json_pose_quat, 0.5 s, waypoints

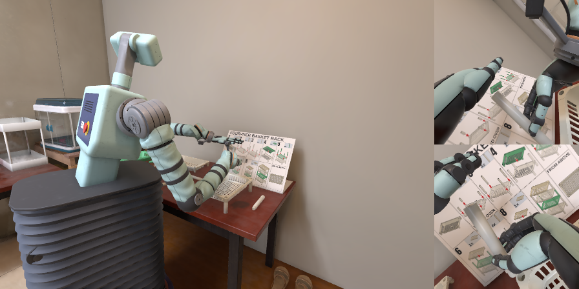R 620 -69 751, 28 92 -26, 88 -36 -32, 12, tips 13 26 104, 21 50 105, 5 50 105. L 611 -66 803, 35 -36 -86, -62 60 -50, 24, tips 47 -87 62, 22 -118 84, 3 -129 86. Base. Camera -145 -852 1109, 63 74 -24, 76 -65 2
{"right": {"position": [0.620, -0.069, 0.751], "rotation": [0.438, -0.710, -0.357, -0.420], "gripper": 0.012, "thumb": [0.013, 0.026, 0.104], "index": [0.021, 0.050, 0.105], "middle": [0.005, 0.050, 0.105]}, "left": {"position": [0.611, -0.066, 0.803], "rotation": [0.096, -0.376, 0.889, -0.242], "gripper": 0.024, "thumb": [0.047, -0.087, 0.062], "index": [0.022, -0.118, 0.084], "middle": [0.003, -0.129, 0.086]}, "base": [0.000, 0.000, 0.000]}

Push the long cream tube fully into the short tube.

{"right": {"position": [0.619, -0.069, 0.744], "rotation": [0.440, -0.710, -0.356, -0.420], "gripper": 0.000, "thumb": [0.013, 0.041, 0.099], "index": [0.019, 0.043, 0.102], "middle": [0.005, 0.043, 0.102]}, "left": {"position": [0.618, -0.081, 0.802], "rotation": [0.093, -0.373, 0.895, -0.224], "thumb": [0.048, -0.087, 0.063], "index": [0.022, -0.120, 0.081]}}
